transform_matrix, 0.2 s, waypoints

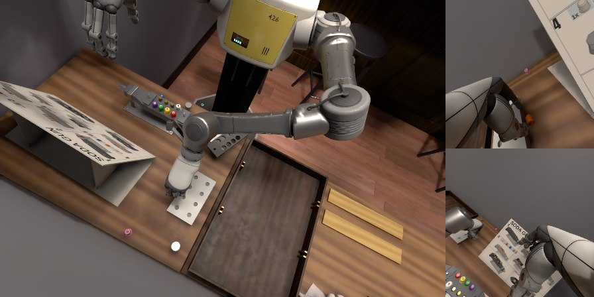R 514 -258 374, 0 0 -100, 100 0 0, 104, tips 9 -10 133, 25 112 135, 7 113 135, -11 113 131. L 698 -40 51, 0 0 -100, -100 0 0, 19, tips 15 -26 134, 16 -76 136, 7 -47 80, -11 -44 71. Base. Camera 882 40 766, -46 1 -89, -34 92 19
right matrix: 0.000 1.000 -0.003 0.514 1.000 0.000 0.001 -0.258 0.001 -0.003 -1.000 0.374; gripper: 0.104; thumb: 0.009 -0.010 0.133; index: 0.025 0.112 0.135; middle: 0.007 0.113 0.135; ring: -0.011 0.113 0.131
left matrix: -0.001 -1.000 -0.001 0.698 -1.000 0.001 -0.001 -0.040 0.001 0.001 -1.000 0.051; gripper: 0.019; thumb: 0.015 -0.026 0.134; index: 0.016 -0.076 0.136; middle: 0.007 -0.047 0.080; ring: -0.011 -0.044 0.071
base: 0.000 0.000 0.000

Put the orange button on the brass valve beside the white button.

right matrix: 0.000 1.000 -0.004 0.514 1.000 0.000 0.002 -0.258 0.002 -0.004 -1.000 0.374
left matrix: 0.008 -1.000 -0.002 0.698 -1.000 -0.008 0.000 -0.041 0.000 0.002 -1.000 0.036; thumb: 0.015 -0.026 0.135
